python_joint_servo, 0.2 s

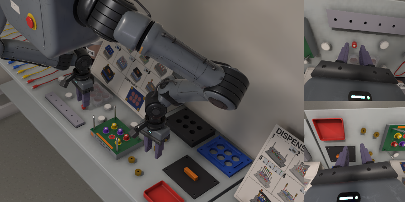R joints 54 54 -117 118 -44 -43 131, 205 -245 138, 0 0 -100, -17 99 0, 36. L joints -31 6 -10 101 0 -69 7, 216 210 49, 0 0 -100, 8 100 0, 34. Torso joints 727. Base. Camera -609 -1149 1381, 51 58 -64, 77 -63 4
right.servo_j([0.937, 0.934, -2.035, 2.055, -0.765, -0.747, 2.293])
right.gripper.move(0.036)
left.servo_j([-0.535, 0.100, -0.171, 1.755, 0.001, -1.211, 0.113])
left.gripper.move(0.034)
torso.move(0.727)
base.move(0.000, 0.000, 0.000)

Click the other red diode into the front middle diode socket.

left.servo_j([-0.516, 0.102, -0.181, 1.711, 0.007, -1.189, 0.114])
